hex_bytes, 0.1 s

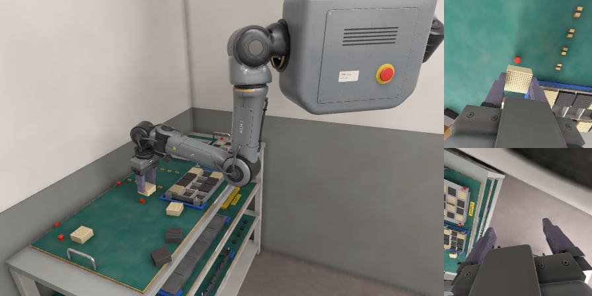R 389 257 1376, 0 100 0, 98 0 18, 94. L -293 563 925, -9 100 3, 45 2 89, 46. Base. Camera 656, -1 41 91, 100 3 0

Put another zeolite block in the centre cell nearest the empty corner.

80080080080080080000074E8FF7ED7F37FC7F4920800800800
